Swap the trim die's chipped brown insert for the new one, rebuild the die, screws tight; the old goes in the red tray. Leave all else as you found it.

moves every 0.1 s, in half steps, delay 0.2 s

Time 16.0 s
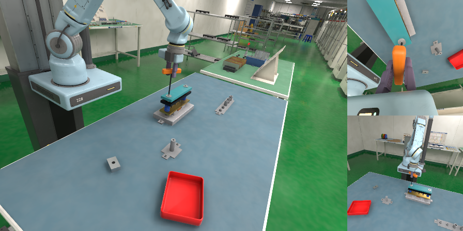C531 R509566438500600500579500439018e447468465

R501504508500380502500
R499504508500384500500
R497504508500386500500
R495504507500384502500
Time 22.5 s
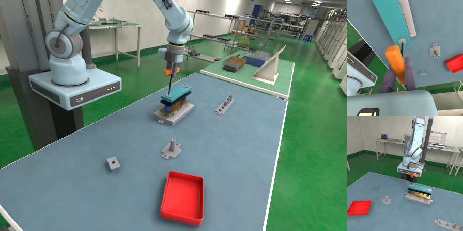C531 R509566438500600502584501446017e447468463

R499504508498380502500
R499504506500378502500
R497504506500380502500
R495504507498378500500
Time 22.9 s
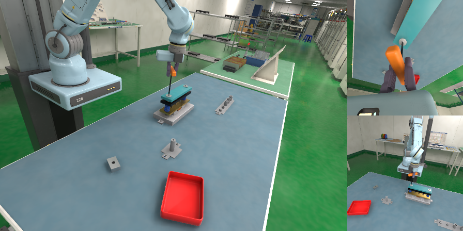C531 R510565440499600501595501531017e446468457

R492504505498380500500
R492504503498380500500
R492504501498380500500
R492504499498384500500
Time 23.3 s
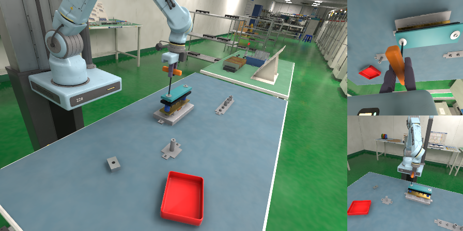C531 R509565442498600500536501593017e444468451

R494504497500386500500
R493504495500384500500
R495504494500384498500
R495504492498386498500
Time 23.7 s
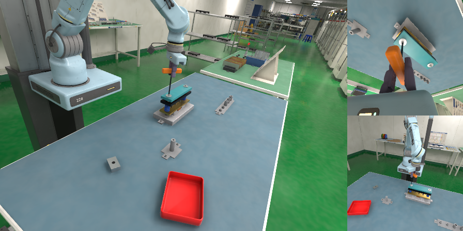C531 R507565442499600499452501588017e441467445

R497504492498388498500
R499504492500386498500
R501504492500388500500e493514455
R503504492500392500500
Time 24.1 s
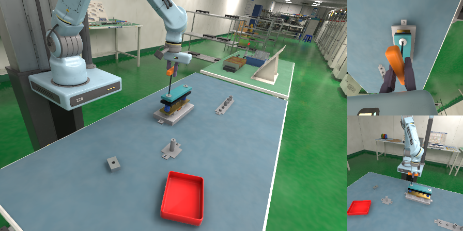C531 R505565441500600498403501523017e439468439

R503502494502406498500
R504494496502448498500
R504488500500500498500
R502488504500554498500
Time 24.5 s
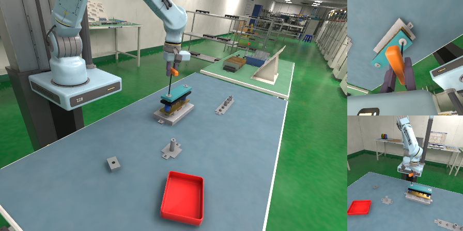C531 R505565439501600499414501448017e437470430

R501492508500592496500
R499500508500606500500
R501500508500610500500
R505500508500610500500
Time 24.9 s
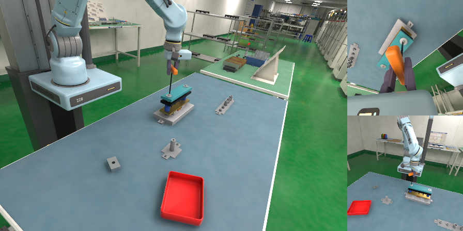C531 R506564440502600499403501477017e437469433

R505498506500610500500
R505498506500612500500
R506500503500614500500
R508500503500614500500
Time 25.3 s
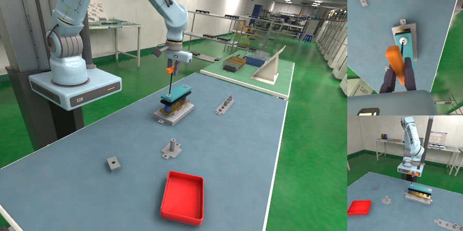C531 R506564441500600498417501556017e439467441

R508500501500614498500
R506500499500614498500
R508500497500616500500
R508500495502618500500
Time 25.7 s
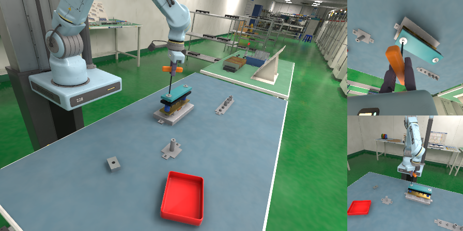C531 R508564442499600499488501599017e441467448

R506500495502618500500
R503500494500616500500
R503500492500618500500
R501500492500620500500
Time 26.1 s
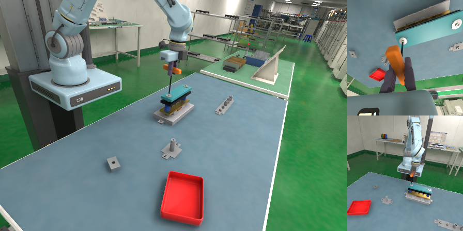C531 R509564441499600500569501573017e443467453

R499500490500620500500
R497500492500620500500
R495500492500620498500
R493498495500618498500
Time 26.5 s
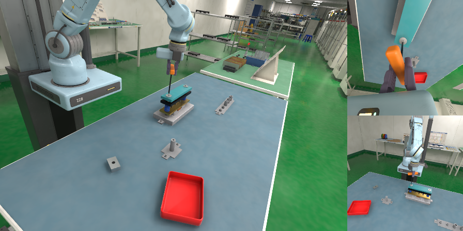C531 R510564439499600501600502492017e445468459

R491498495502618498500
R492500497502618498500
R492500499500620498500e501500530
R494500501500586500500
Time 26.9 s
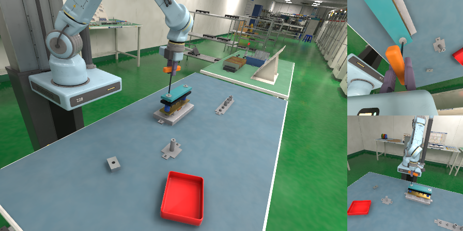C531 R508564438500600502557501418017e446468465

R496502500500540500500
R500506500
R500512500
R500512500500500500500
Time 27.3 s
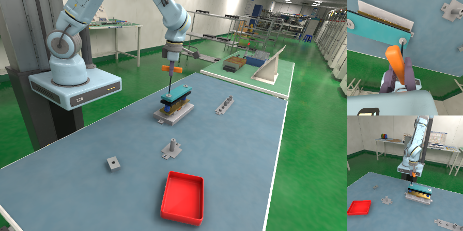C531 R507564438501600501498501400017e446468470

hold
hold
R504504500500450500500
R508504501500400500500
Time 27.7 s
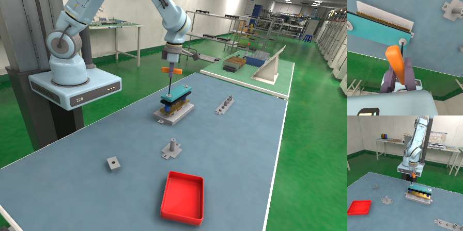C531 R507565438501600501497501400017e447468470

R508504501500382502500
R508504503500380502500
R507504505500380502500
R505504506500380502500
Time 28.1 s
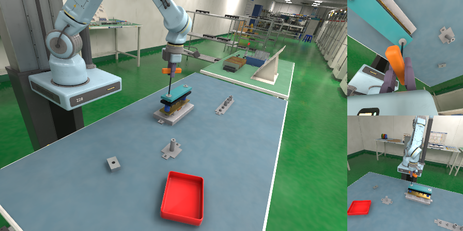C531 R508565438501600502552501415017e447468465

R503504508498378502500
R501504508498380500500
R499504508500380502500
R499504506500378502500
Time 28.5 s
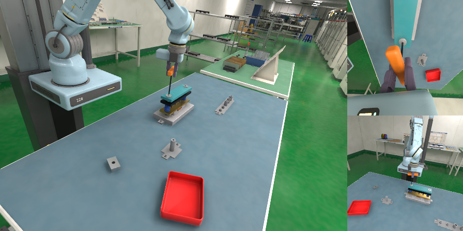C531 R510565439499600502599501487017e446468458

R497504506498376502500
R495504507498378500500
R492504505498378500500
R492504503498378500500
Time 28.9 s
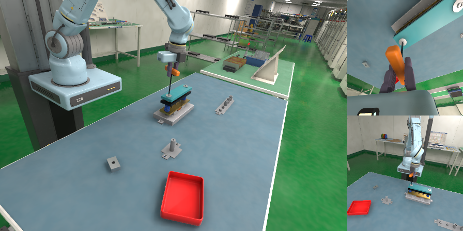C531 R509565441498600501573501568017e444468452

R492504501498380500500
R494504499498384500500
R494504497500384500500
R493504495500384500500
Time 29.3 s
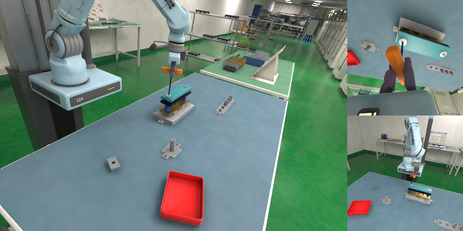C531 R508565442499600499492501600017e442467447

R495504494500386498500
R495504492498384498500
R497504492500384498500
R499504492500388498500
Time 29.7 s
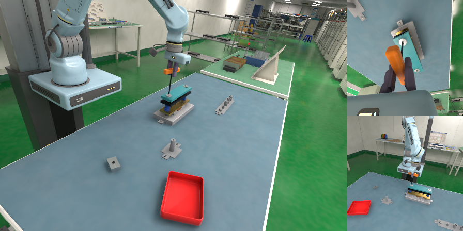C531 R506565442499600499420500560017e440468441

R501504492500388498500
R503504492500392500500
R503502494500408500500
R504494496502446498500
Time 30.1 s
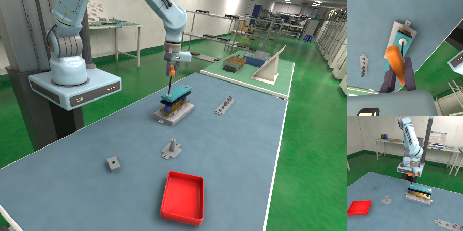C531 R505565440501600499402501481017e438469434

R502488500502500498500e493498493
R502488504500554498500e496492515
R501494508500592498500
R499500508500606500500
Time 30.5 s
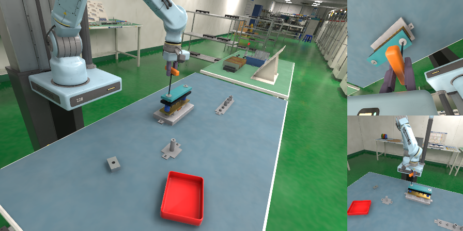C531 R505564439501600500416501446017e437470429

R501498506500608500500
R503498508500608500500
R505500508500608500500
R507500505500608500500
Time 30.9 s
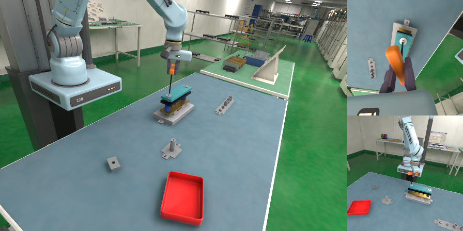C531 R506563441501600499401501517017e437468436

R506500503500614500500
R506500501500612500500
R508500499500612500500
R508500499500614500500
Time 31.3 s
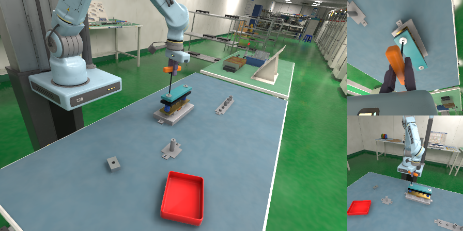C531 R507563442499600499446501584017e440467443

R508500497500616500500
R508498495500620500500
R506500495500618500500
R503500494500620500500
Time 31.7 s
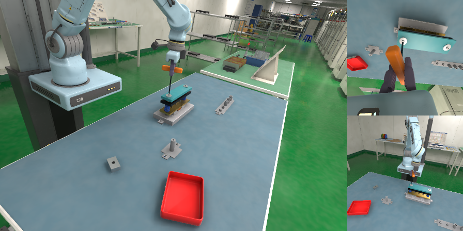C531 R509563442499600500529501596017e442467449

R501500492500618500500
R501500492500618500500
R499500492500618500500
R497500492500616498500
